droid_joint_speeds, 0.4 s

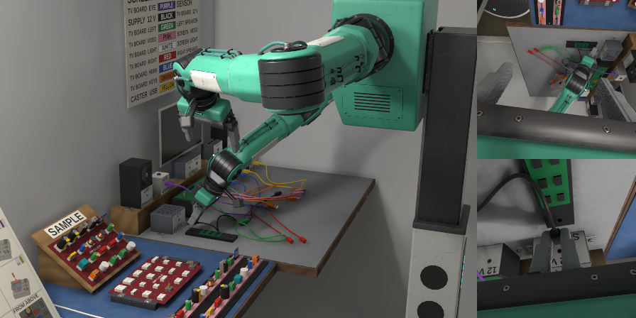R joints 45 18 -89 84 17 -67 82, 580 -28 40, 50 -1 -87, 1 100 -1, 12. L joints 59 91 -66 134 108 -63 -60, 376 306 389, 3 -51 -86, 99 -10 10, 110. Torso joints 849. Base. Camera -226 1705 803, 34 -89 -29, -93 -36 1

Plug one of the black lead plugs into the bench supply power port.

[0.01, 0.00, 0.01, -0.03, 0.00, 0.03, -0.01, 1.00, 0.00, 0.00, 0.00, 0.00, 0.00, 0.00, 0.00, 0.00, 0.000, 0.000, 0.000, 0.000]
